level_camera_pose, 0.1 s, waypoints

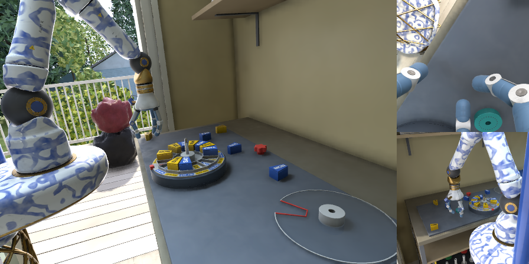R -198 235 836, 1 100 -1, 91 0 41, 47, tips 0 -52 147, 18 11 147, -18 11 147. Base. Camera 318, -3 29 96, 100 10 0
R451559459501600499591500541047t500500500i500500500m500500500 B500500500

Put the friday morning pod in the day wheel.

R447560471500600500569500573046m500501499
